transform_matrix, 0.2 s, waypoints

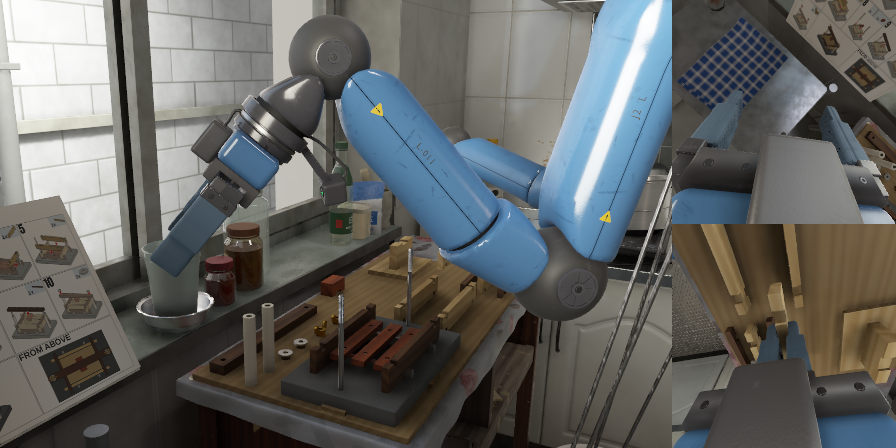R 429 -361 120, 0 0 -100, 100 -5 0, 11. L 475 465 335, 55 34 -76, 53 -85 0, 94. Base. Camera 97 915 496, 41 -88 -24, -90 -43 1
right matrix: 0.054 0.999 -0.001 0.429 0.999 -0.054 -0.003 -0.361 -0.003 -0.001 -1.000 0.120; gripper: 0.011
left matrix: 0.650 0.526 0.549 0.475 0.401 -0.851 0.340 0.465 0.645 -0.001 -0.764 0.335; gripper: 0.094
base: 0.000 0.000 0.000

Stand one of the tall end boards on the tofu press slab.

right matrix: 0.044 0.999 -0.002 0.401 0.999 -0.044 0.000 -0.248 0.000 -0.002 -1.000 0.125; gripper: 0.000
left matrix: 0.650 0.525 0.549 0.475 0.401 -0.851 0.340 0.465 0.645 -0.001 -0.764 0.335
